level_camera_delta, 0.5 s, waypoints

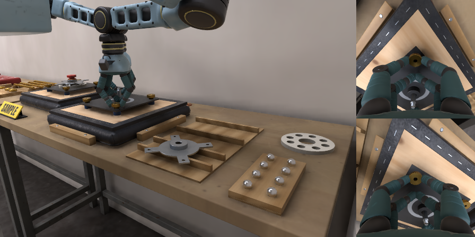R -180 168 731, 0 100 0, -100 0 9, 18, tips 18 -17 130, 19 17 130, -19 6 127, -19 -5 127. L -205 169 895, 0 100 0, 98 0 17, 18, tips 19 16 130, 19 -18 131, -19 -5 126, -19 5 126. Base. Camera 255, -1 30 95, 100 3 0

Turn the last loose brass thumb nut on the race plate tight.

R515500486500633500485t500520492i500471486m500484491r500516491 L480500509500641500485t500480491i500530484m500516491r500484491 B500499500
